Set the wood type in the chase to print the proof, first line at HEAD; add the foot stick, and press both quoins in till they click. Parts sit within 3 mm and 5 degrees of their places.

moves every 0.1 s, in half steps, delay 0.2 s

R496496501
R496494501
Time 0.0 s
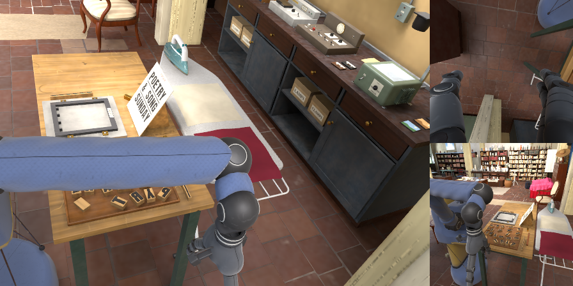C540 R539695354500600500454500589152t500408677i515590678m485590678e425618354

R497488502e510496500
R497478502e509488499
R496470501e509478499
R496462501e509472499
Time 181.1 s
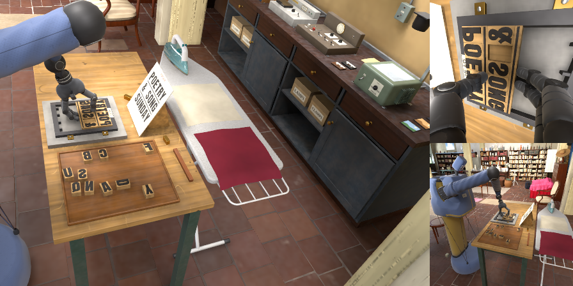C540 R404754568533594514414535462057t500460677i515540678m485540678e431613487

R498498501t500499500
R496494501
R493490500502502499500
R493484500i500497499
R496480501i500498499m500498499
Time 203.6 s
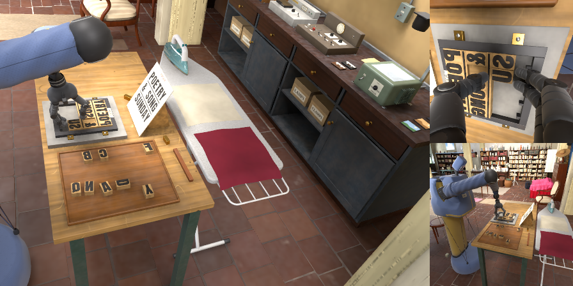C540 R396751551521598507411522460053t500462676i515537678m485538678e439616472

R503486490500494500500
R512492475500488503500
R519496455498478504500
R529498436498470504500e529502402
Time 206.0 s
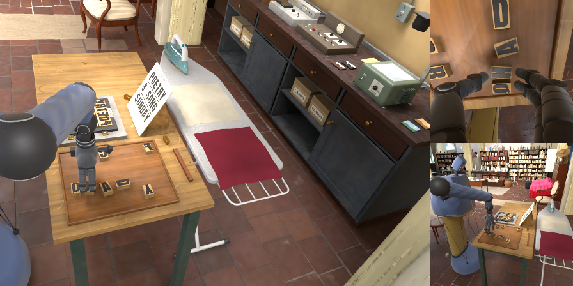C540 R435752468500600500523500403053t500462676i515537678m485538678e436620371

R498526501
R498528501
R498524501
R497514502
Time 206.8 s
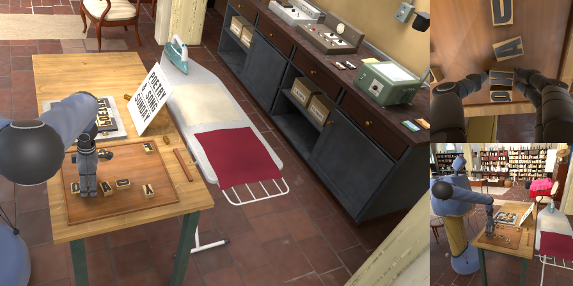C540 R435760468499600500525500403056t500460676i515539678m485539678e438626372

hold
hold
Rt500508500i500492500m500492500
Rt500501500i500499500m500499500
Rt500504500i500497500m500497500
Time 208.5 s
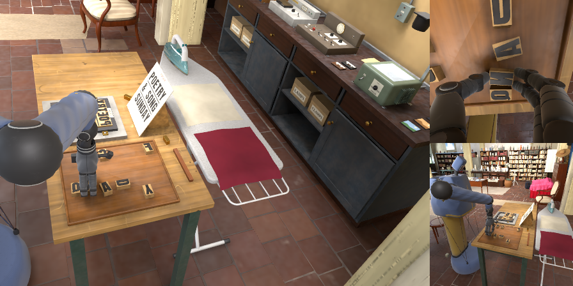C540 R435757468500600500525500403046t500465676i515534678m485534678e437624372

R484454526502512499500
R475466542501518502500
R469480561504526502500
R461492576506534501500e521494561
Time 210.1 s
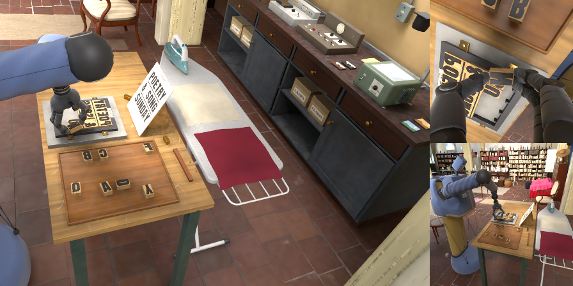C540 R399748542514599510423517439046t500465676i515534678m485534678e443615456

R464500564504528495500e471504588
R473500546502520496500e481502560
R482502530502514499500
R491502516
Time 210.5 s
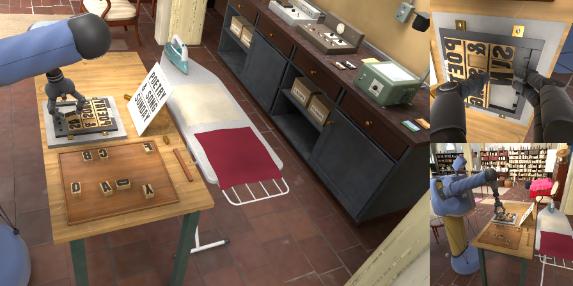C540 R392749557519598509412521458046t500465676i515534678m485534678e437615476

R496500508502502499500
R497498502
hold
hold
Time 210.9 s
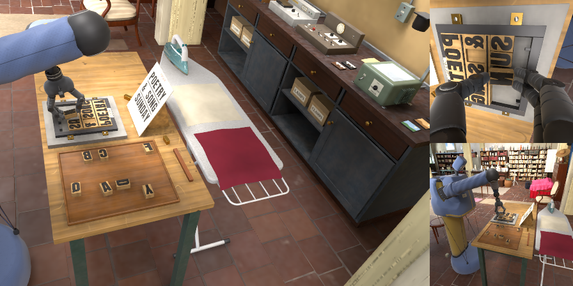C540 R391749559520598509410522461046t500465676i515534678m485534678e436615479

R497506502
R498516504
R498518504
R498516501
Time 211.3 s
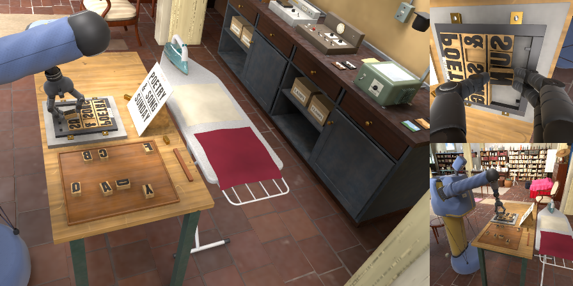C540 R391751559520598509411522461046t500465676i515534678m485534678e436617480

R500510497
R502506496
R504502495
R502500496
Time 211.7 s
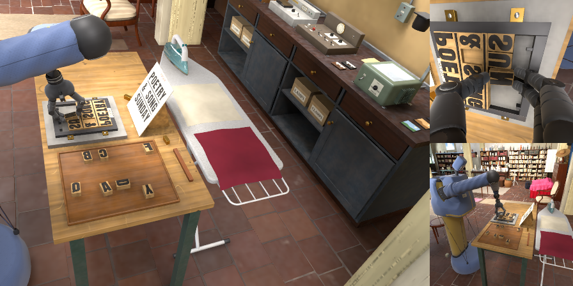C540 R391754559520598509411522461046t500465676i515534678m485534678e437619480

R500500497
R497500500
hold
hold
Rt500505499i500497499m500496499
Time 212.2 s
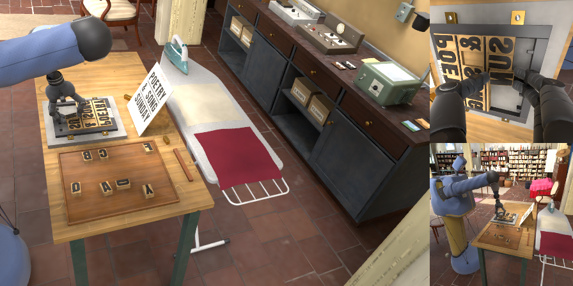C540 R392754558520598509411522461046t500465676i515534678m485534678e437619479

Rt500501500i500500501m500500501
Rt500498500i500502500m500502500
Rt500497500i500503500m500503500
hold
hold
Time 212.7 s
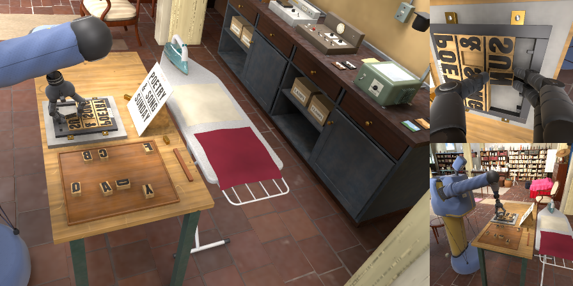C540 R392754558520598509411522461049t500463676i515534678m485535678e437619479

R500500503t500501500
R503500505t500501500i500504501
R506498505
R509498506i500503500
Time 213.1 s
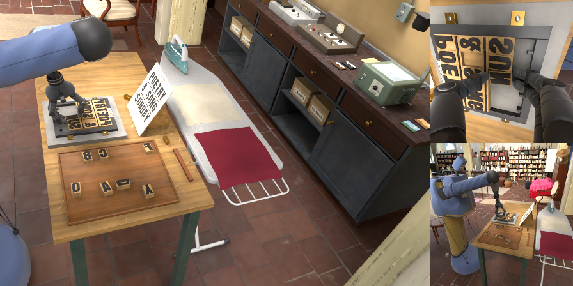C540 R392754558520598509411522461051t500462676i515535678m485537678e437620479

Ri500501500
R497494502i500499500
R493488500t500499500m500499500
R492482499
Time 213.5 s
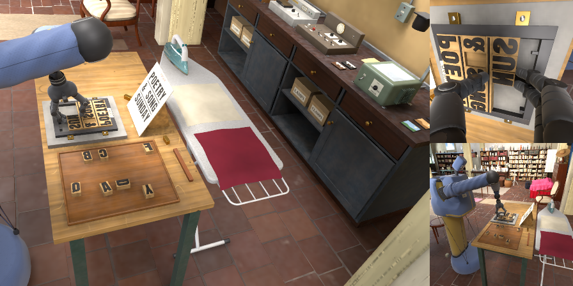C540 R394754559520598509411522461053t500463676i515539678m485538678e438620478

R493480497
R494482499
R499484498497502500500
R502486496497506500500t500499500
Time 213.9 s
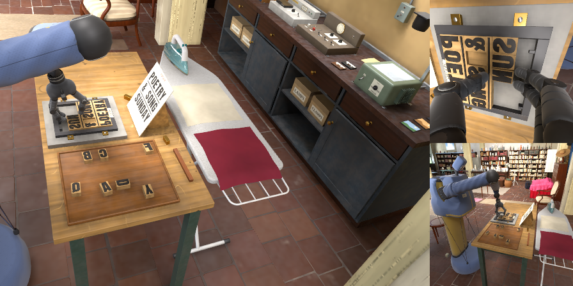C540 R393750558520598509411522461053t500462676i515537678m485537678e437617478

R509488489498514501500e502490486
R517494479500526503500i500501500
R530496467500540503500e509496471
R539498455500554503500e501470467
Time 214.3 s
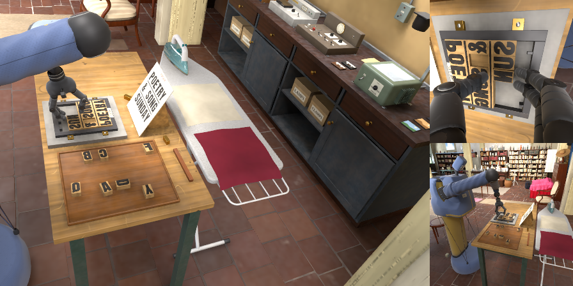C540 R395748555520598506407521471053t500461676i515537678m485537678e437615475

R553498443499570506500e506470452
R562496432499582506500e523494428
R571496421500592507500e533518408
R578498413502598506500e525498400
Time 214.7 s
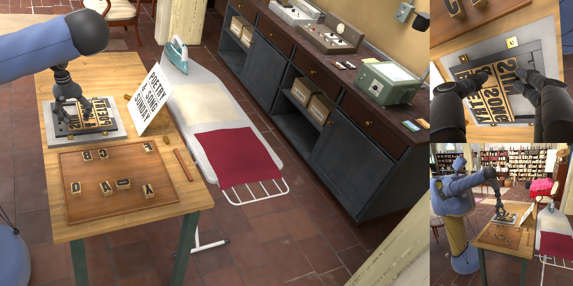C540 R406748543517598497403517519054t500461676i515538678m485537678e439611465

R580498412503602505500e517488395
R580496412503606505500e521506380
R581498409505606507500e524528366
R582498411505604504500e520536361
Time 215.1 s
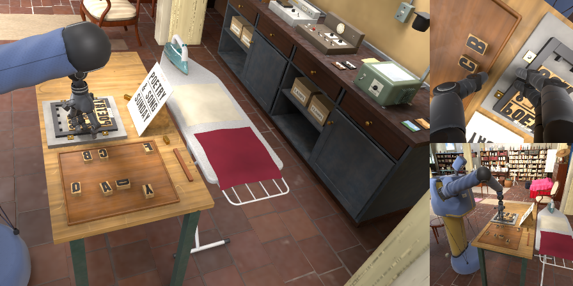C540 R421748526509599491435513575054t500461676i515538678m485537678e444611440

R582496411506604501500e512538360
R579498408507604500500e502536357
R577496412506602498500
R576496413505600497500
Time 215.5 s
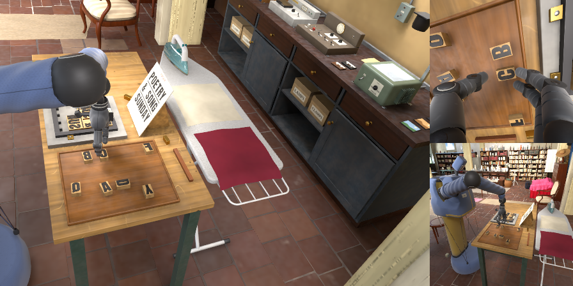C540 R441749503498600494517506598054t500461676i515538678m485537678e446618410

R570498422505592497500e486536393
R561498433504578495500e484526411
R549500444502566496500e485520430
R537508455502552496500e489522449
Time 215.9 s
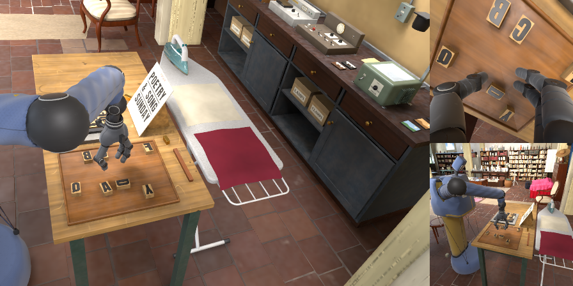C540 R455748488497600499571503571054t500461676i515538678m485537678e443625386

R527514469500536497500
R516516481500522497500
R506512491499512498500
R500504497499506498500
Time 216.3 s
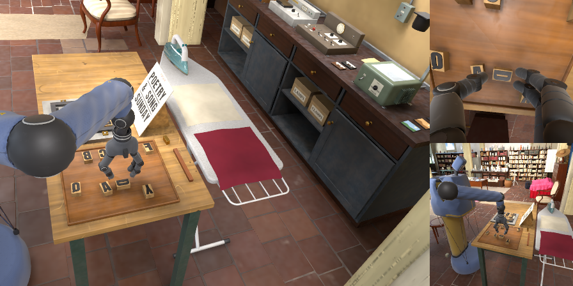C540 R463752478499600501591500541054t500461676i515538678m485537678e441628378

hold
hold
R497496500
hold
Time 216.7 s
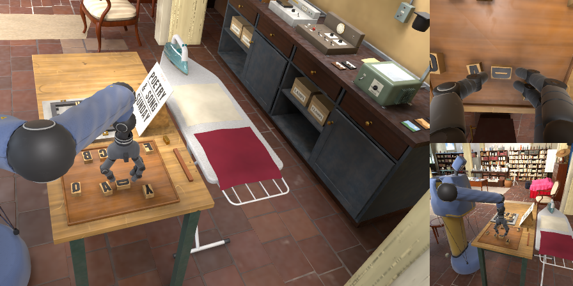C540 R463752478500600501592500538054t500461676i515538678m485537678e441629378

hold
R497494502
hold
R497496500
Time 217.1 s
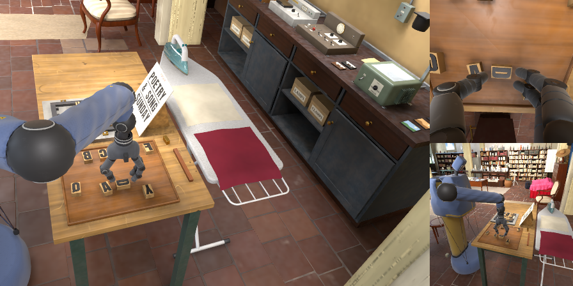C540 R463752477500600501592500538054t500461676i515538678m485537678e441629378

R497498500
hold
R498502501t500498501i500501500m500502500
R500512500
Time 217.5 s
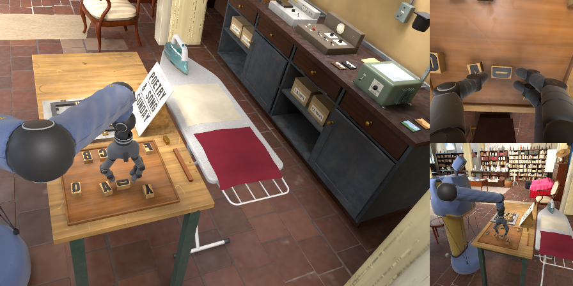C540 R463752477500600501592500538054t500461676i515538678m485537678e441629378

R500522500t500499500
R498528501
R497528502
R497520502e504512502
